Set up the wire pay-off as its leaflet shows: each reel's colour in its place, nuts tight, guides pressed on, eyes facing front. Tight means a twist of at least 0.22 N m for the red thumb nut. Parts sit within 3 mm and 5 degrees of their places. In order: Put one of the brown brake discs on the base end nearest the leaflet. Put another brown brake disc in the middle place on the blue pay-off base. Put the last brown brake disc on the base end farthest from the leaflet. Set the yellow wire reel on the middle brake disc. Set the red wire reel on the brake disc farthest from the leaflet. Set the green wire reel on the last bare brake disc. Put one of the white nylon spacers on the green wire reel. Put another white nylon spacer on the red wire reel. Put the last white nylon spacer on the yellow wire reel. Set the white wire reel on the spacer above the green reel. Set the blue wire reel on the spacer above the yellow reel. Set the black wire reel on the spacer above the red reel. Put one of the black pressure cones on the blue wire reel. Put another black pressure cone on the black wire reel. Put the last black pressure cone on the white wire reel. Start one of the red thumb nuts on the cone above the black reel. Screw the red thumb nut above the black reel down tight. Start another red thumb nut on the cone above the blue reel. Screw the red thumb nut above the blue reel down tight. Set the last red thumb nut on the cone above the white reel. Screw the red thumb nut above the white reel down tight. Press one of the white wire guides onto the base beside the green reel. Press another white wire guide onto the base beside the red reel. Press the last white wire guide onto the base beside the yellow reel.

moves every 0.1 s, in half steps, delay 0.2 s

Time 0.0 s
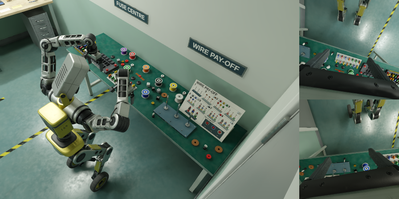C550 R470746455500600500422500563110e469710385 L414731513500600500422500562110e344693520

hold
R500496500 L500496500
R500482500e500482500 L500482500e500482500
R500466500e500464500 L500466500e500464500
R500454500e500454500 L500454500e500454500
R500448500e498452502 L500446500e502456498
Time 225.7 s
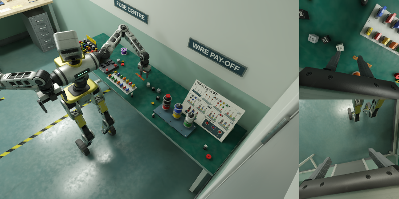C550 R376724420500600500571500570110e307687427 L496803573500600500410501543051e445718619

L448524591500454502500e433480508
L459520574500462500500e443488506
L471516552500472500500e464494504
L484508529502486500500
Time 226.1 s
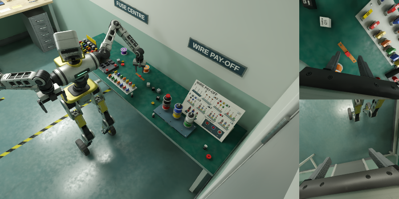C550 R376724420500600500571500570110e307688427 L485808593500600500400500509051e431713622

hold
hold
hold
hold
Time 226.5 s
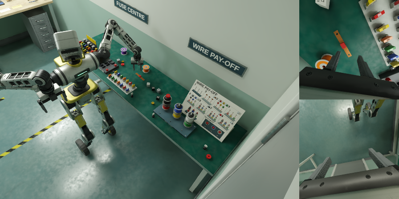C550 R376724420500600500571500570110e307687427 L482810599500600500400500500051e429712622

B499500500
B492500500
B480500500
B466500501
L498500504 B454500501
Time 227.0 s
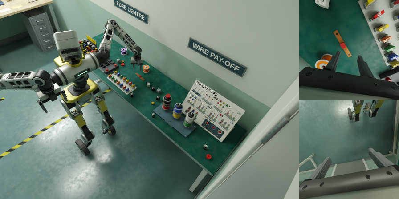C550 R375724421500600500571500570110e304687430 L481810600500600501400500500051e427712624

B445500501
B440500501
B438500501
B440500501
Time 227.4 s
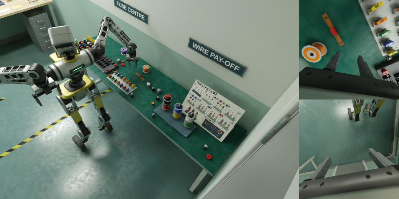C550 R361724436500600500571500571110e289687445 L467810615500600501400500500051e411712640

B445500501
B453500501
B464500500
B477500500
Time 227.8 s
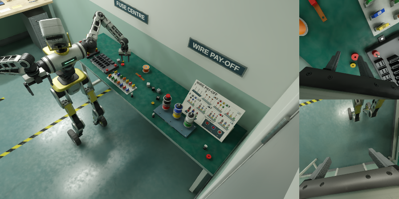C550 R343724454500600499571500571110e272687462 L448810633500600500400500500051e393712657

B491500500
hold
hold
L502528496 B499500500
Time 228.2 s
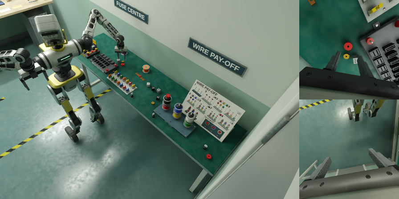C550 R337724459500600499571500571110e268687466 L442810639500600500400500500051e389712662

L504554494
L506562494
L508552495
L504530496
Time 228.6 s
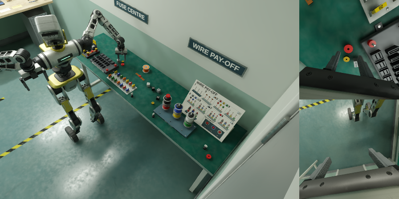C550 R337724460500600500571500571110e267687466 L443817638500600500400500500051e395715662

hold
hold
hold
hold
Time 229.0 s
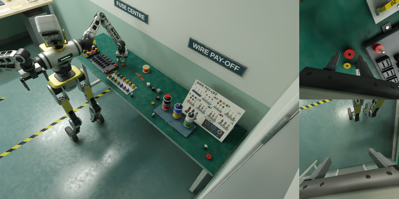C550 R337724460500600500571500571110e267687467 L444823637500600500400500500051e398717661

hold
L498514500
L498528500498500502500e512516501
L500532500e514518501
L500526502
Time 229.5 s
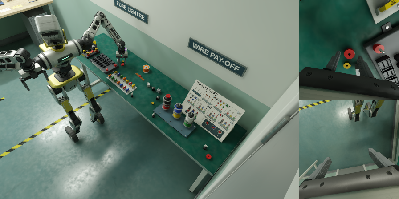C550 R337724460500600500571500571110e267688467 L443825637500600500400500500051e400719661

L498516500
L500506500
hold
L500498500500500500460
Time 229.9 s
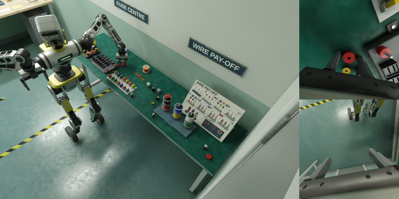C550 R337724460500600500571500571110e268688467 L443829637499600499400499500051e402720661

L500498500500500500460
L500500500500500500460
L500500500500500500490
L500500500500500500490
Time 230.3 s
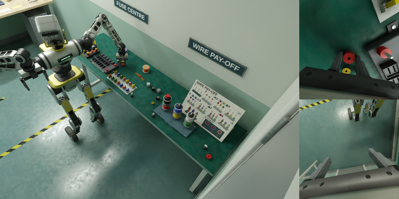C550 R337724460500600500571500571110e268688467 L443829637499600499400499500032e402720661

L500500500500500500490
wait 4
L500474494500498498500
L499446484500492498500
L497430456500480500500e472480502
L496428430500470500500e482486501
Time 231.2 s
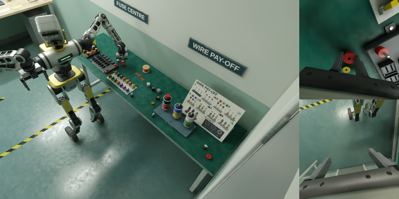C550 R337724460500600500571500571110e268688467 L443823636501600499400501497032e398718661

L497428418500466500500e494492500
L495428416500464500500e502496498
L493430413500462500500e514504497
L493432413500462502500
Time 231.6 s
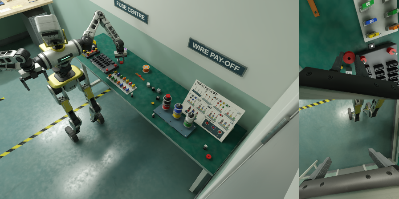C550 R337724460500600500571500571110e267687467 L442806617501600500405501470032e396715661

L495430414500462502500
L495430414500462500500
L495430414498462500500
L497434418498464500500
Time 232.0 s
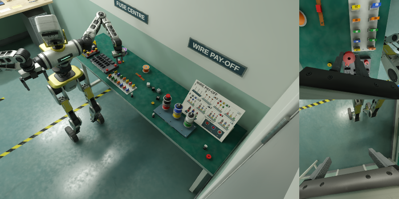C550 R337724460500600500571500571110e267687467 L441792601501600501415501448032e404718660

L496446432500470502500
L497462450500478502500
L500480474
L500494492498496500500
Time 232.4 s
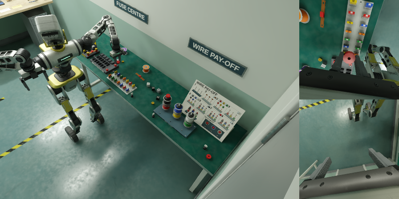C550 R337724459500600500571500571110e267687467 L440781587500600501428500430032e417723655

hold
L500502500500500500500
hold
L500500500
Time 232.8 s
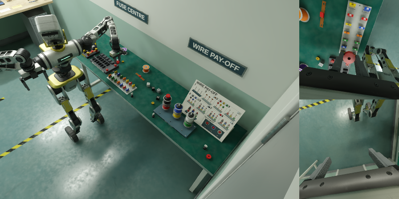C550 R337724460500600500571500571110e267687467 L440780586500600500430500429032e418724655

B503500500
B510500500
B518500500
B525500500
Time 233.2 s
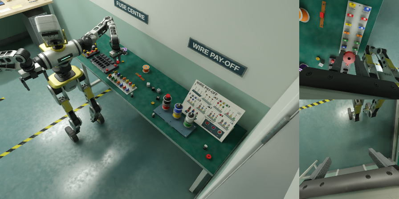C550 R338724459500600499571500571110e269687465 L441780585500600500429500429032e419724653

B531500499
B537500499
B543500499
B549500499
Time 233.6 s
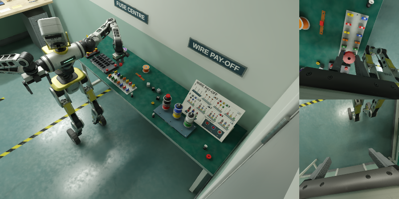C550 R347724450500600499571500571110e278687457 L450780576500600500429500429032e428724644

B555500499
B559500499
B563500499
B566500499
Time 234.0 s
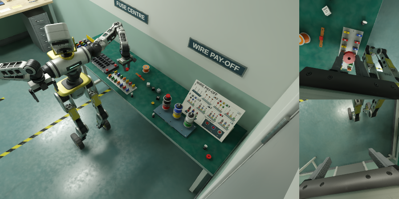C550 R363724433500600500571500571110e294687441 L467780559500600500429500430032e445724628

B569500499
B571500499
B572500499
B573500499
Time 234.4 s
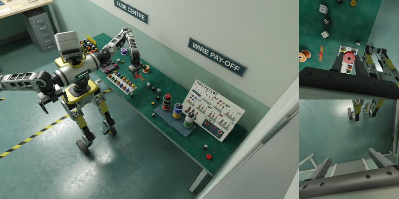C550 R384724412500600500571500570110e314687420 L488780538500600500429500430032e466724607

B573500499
B572500499
B571500499
B569500499
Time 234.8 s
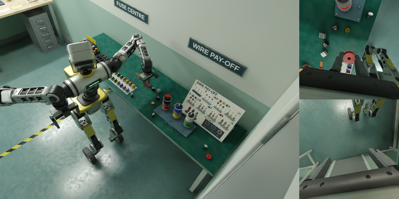C550 R406724390500600500571500570110e336687398 L510780515500600500429500430032e489724584

B566500499
B562500499
B558499499
B554499499
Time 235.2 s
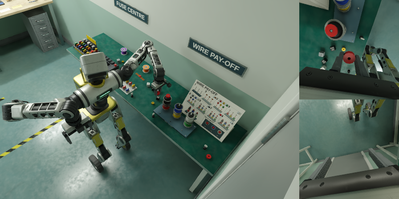C550 R426724369500600500572500570110e356687378 L530780494500600500428500430032e509724563

B549500499
B543500499
B536500499
B530500499
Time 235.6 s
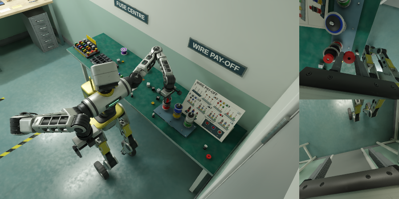C550 R442724353500600500572501570110e371687362 L547780477500600500428500430032e524724548

B523500500
B517500500
B510500500
hold
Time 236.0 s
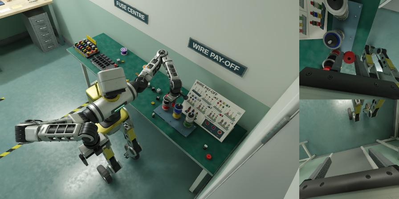C550 R448724346500600500572500570110e378687355 L553780471500600500428500431032e532724540

hold
hold
hold
hold
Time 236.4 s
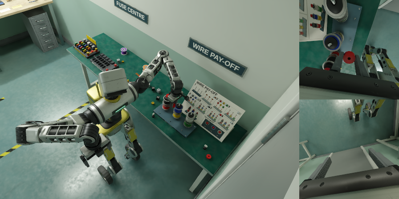C550 R448724346500600500572500570110e379687354 L553780470500600500428500431032e533724539

L515490517
L532480536500498500500
L547478551
L553484557500498500500
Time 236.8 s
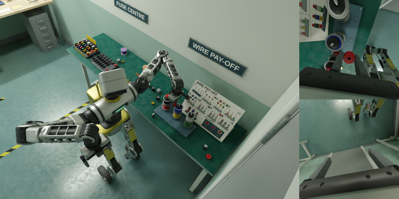C550 R448724346500600500572500570110e379687354 L556778474500600500428500430032e530722541

L537506542500498500500
L519526519
L506524506
hold
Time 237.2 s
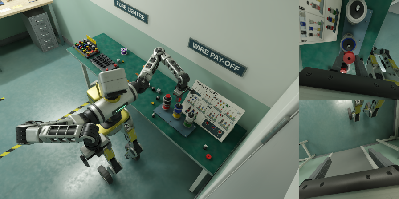C550 R448724346500600500572500570110e379687354 L565779482500600500429500429032e525720543

hold
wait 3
L500500498
hold
hold
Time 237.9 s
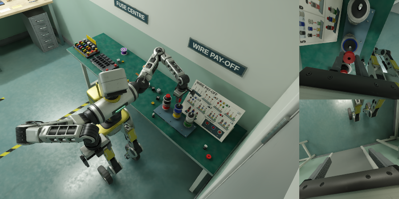C550 R448724346500600500572500570110e379687354 L565780482500600500429500429032e525720543

hold
L509504491
L517508485
L515514487
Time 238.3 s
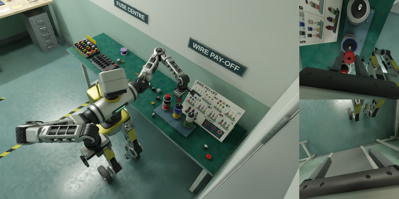C550 R448724346500600500572500570110e379687354 L565780482500600500429500429032e526720542

L506518494
L500520498
L498518500
L500512500
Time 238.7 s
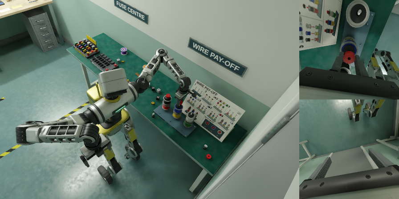C550 R448724346500600500572500570110e379687354 L567784480500600500429500429032e529721541

hold
hold
hold
L500508500
L500516500500506500500
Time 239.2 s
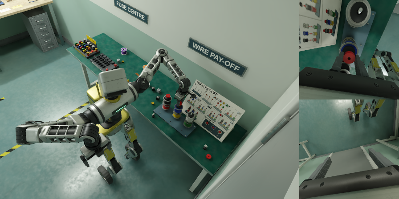C550 R448724346500600500572500570110e379687354 L567785480500600500429500429032e529721541

L498512500500542500500e502508500
L498504500500582500500e500510502
L498504500500604500500
L498504500500608500500
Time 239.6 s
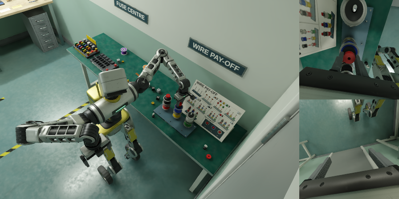C550 R448724346500600500572500570110e379687354 L567787480500600500412500453032e530722541

L498504500500608500500
L498504500500606500500
L498504500500606500500
L498504500500608500500e502506498
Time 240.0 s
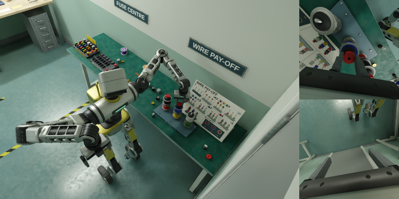C550 R448724346500600500572500570110e379687354 L567787480500600500404500529032e530722541

L498504500500608500500
L498504500500608500500
L498504500500608500500
L498504500500608500500e502506498
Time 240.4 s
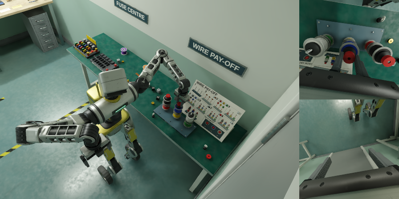C550 R448724346500600500572500570110e379687354 L567787480500600500453500588032e530723541

L498504500500606500500
L498504500500606500500
L498504500500608500500
L498504500500602500500e502508498
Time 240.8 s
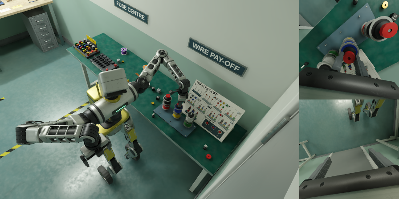C550 R448724346500600500572500570110e379687354 L567787480500600500528500596032e530723541

L498504500500574500500
L498502500500544500513
L498502500500520500500
L500500500500508500500
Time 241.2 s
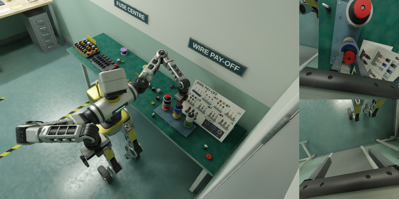C550 R448724346500600500572500570110e379688354 L567787480500600500576500565045e530724541

hold
hold
hold
L500500500500456500500
L500500500500412500500
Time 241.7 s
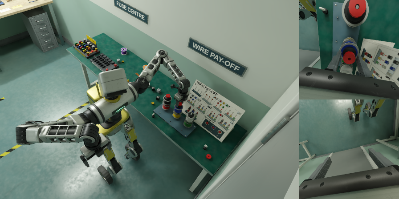C550 R448724346500600500572500570110e379687354 L567787480500600500577500564045e530724541

L500500500500396500500
L500500500500396500500e500502500
L500500500500394500500
L502500500500394500500
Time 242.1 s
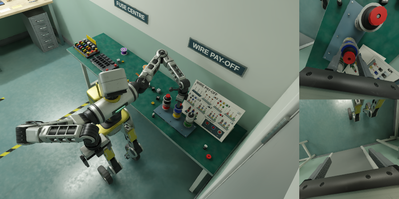C550 R448724346500600500572500570110e379687354 L567787480500600500527500596045e530724541

L500500500500394500500
L500498500500396500500
L500498500500396500500e500502500
L500500500500394500500
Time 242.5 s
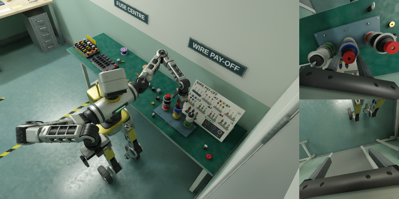C550 R448724346500600500572500570110e379687354 L567787480500600500451500587045e530722541

L500502500500394500500
L500500500500394500500
L500500500500396500500e502504498
L500500500500396500500
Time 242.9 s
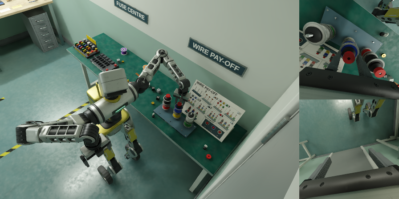C550 R448724346500600500572500570110e379688354 L567787480500600500402500519045e529722541

L502500500500394500500
L500500500502394500500
L500500500502396500500
L500500500500396500500
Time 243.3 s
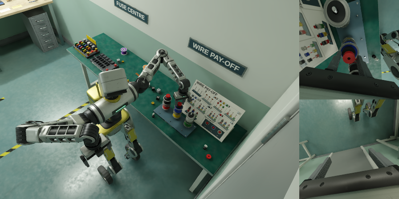C550 R448724346500600500572500570110e379687354 L567787480500600500417500444045e530722541

L500500500500394498500e498500502
L500500500500394498500
L500500498500394500500
L500500500500394500500
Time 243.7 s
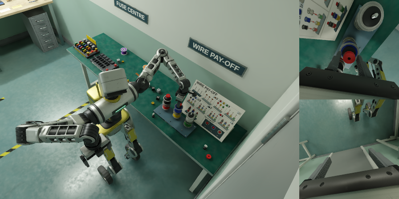C550 R448724346500600500572500570110e379687354 L567787480500600500470500405045e530721541

L500500500500396500500
L500500500500396500500e500500500
L500500500500394500500
L500500500500394500500
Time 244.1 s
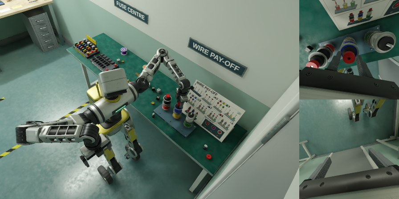C550 R448724346500600500572500570110e379687354 L567787480500600500554500416045e530720540

L500500500500394500500e500500500
L500500498500396500500
L500500500500396500500
L500500500500402500500
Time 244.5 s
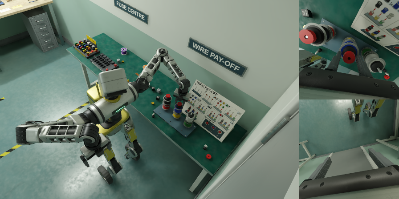C550 R448724346500600500572500570110e379688354 L567787480500600500595500469045e530720540

L500500500500438500500
L500500500500476500500
hold
L500500500500500500460
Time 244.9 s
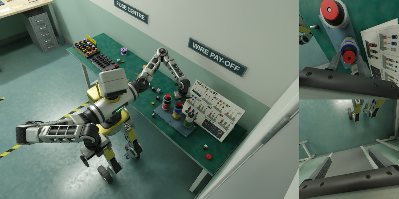C550 R448724346500600500572500570110e379687354 L567787480500600500597500525045e530719540

L500500500500502500460
L500500500500502500466
hold
L500500500500508500500
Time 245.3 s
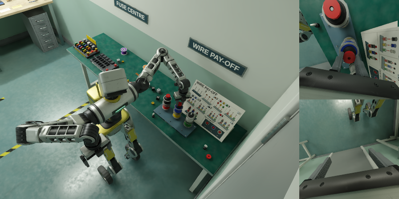C550 R448724346500600500572500570110e379687354 L567787480500600500597500525032e530719540

L500500500500544500500
L500500500500584500500e502510500
L500500500500606500500
L500500500500610500500
